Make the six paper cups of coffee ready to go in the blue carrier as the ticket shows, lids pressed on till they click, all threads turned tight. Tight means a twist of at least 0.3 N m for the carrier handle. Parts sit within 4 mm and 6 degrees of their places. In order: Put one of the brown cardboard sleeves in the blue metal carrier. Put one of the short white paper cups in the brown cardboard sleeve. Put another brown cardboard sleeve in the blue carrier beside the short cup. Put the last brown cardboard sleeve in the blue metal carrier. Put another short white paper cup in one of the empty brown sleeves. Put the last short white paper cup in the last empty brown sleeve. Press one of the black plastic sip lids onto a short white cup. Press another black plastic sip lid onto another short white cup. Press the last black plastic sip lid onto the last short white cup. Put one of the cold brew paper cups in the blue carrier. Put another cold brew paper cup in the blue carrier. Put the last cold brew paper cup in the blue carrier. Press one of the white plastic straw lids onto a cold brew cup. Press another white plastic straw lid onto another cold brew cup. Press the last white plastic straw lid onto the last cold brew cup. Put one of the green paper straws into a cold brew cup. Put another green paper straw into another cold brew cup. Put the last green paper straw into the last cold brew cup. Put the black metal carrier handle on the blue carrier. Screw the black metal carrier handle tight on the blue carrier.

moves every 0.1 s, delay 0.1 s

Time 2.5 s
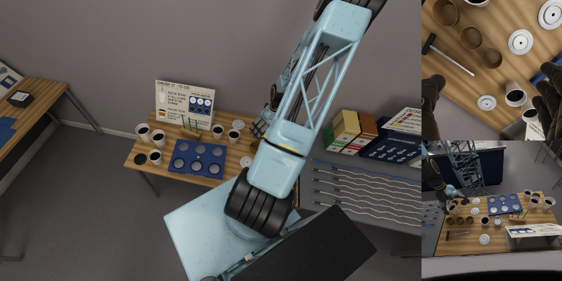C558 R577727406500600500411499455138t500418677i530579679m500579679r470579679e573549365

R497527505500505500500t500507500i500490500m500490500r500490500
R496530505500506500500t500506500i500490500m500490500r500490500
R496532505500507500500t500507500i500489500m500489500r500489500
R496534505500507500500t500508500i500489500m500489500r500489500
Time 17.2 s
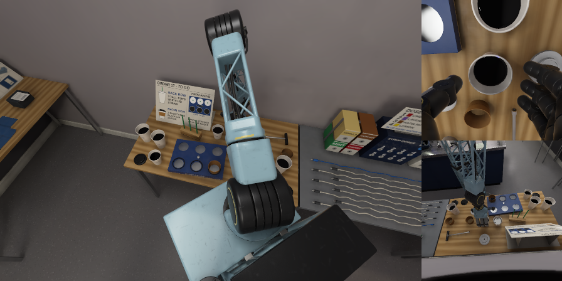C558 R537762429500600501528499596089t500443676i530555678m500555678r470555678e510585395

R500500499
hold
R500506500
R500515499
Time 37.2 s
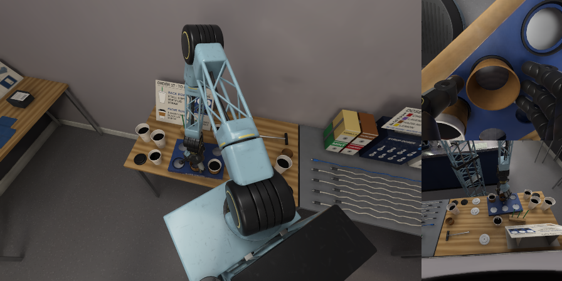C558 R475774376498600503444497583089t500445676i530553678m500557678r470553678e491592394

R500490499m500498500
R500480499
R500466499
R502457501
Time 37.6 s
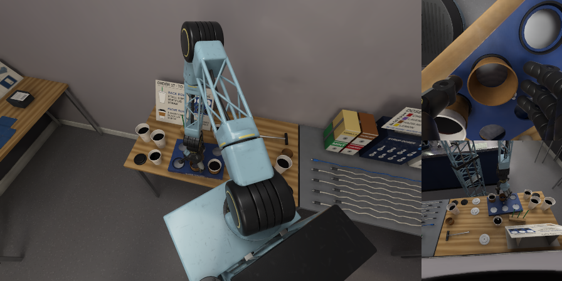C558 R475769375498600503444497583089t500443676i530555678m500555678r470555678e490584391

R509458501e502455482
R519468503e513466489
R534482506499500499500e530481500
R547492508e543492507
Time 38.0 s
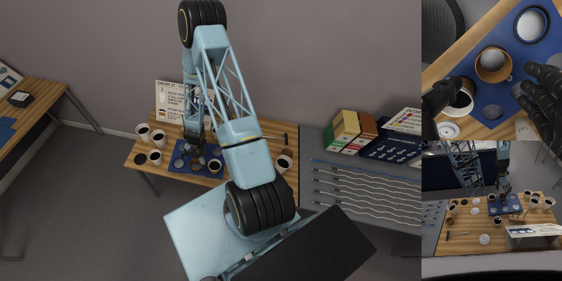C558 R478755376498600503444496583089t500443676i530555678m500555678r470555678e493571386

R556498508
R559499509
R560499509
R560499509
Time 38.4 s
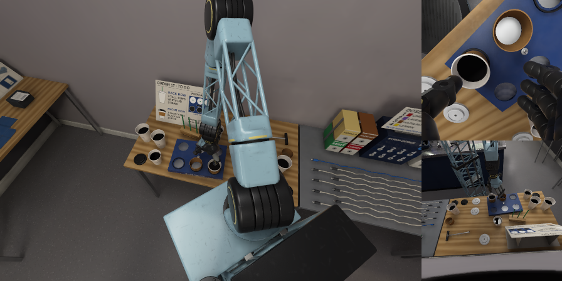C558 R502753380499600502444497583089t500443676i530555678m500555678r470555678e518569390

R559499509
R559499509
R560499509
R560499509
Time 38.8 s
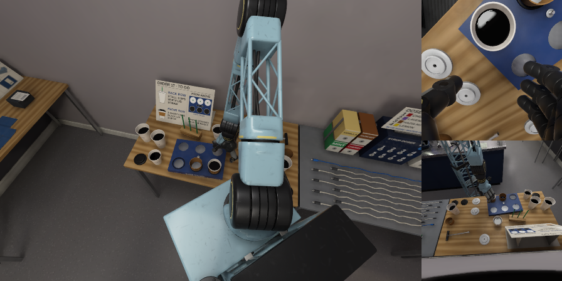C558 R522752382499600502444497583089t500443676i530555678m500555678r470555678e534568389

R560498509
R559498509
R558498509
R559499510
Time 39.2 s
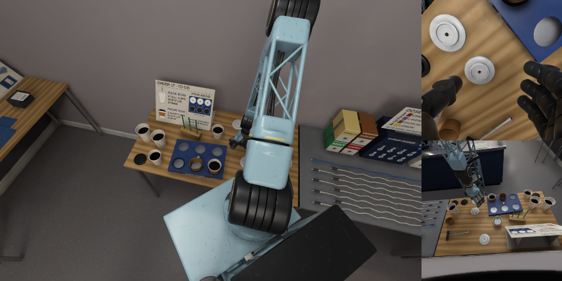C558 R549752386499600502444497583089t500443676i530555678m500555678r470555678e559567384

R560499509
R560499509
R559498509
R559498509
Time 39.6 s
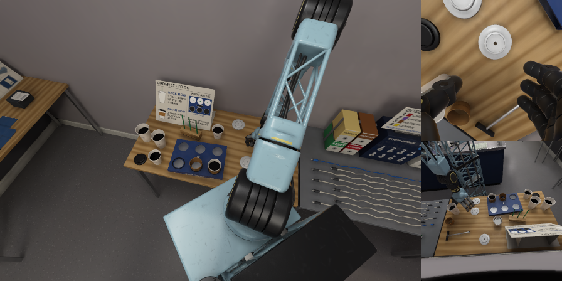C558 R573751390498600502444497583089t500443676i530555678m500555678r470555678e575567377

R559499509
R559499509
R558500509e526507488
R555503508499500499500e523511491
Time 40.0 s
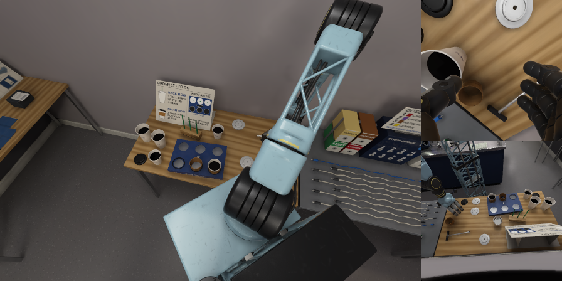C558 R597751393498600502444497583089t500443676i530555678m500555678r470555678e589568370

R548509508e523516493
R542516507e524522495
R534524505e521528499
R526532504e519533502
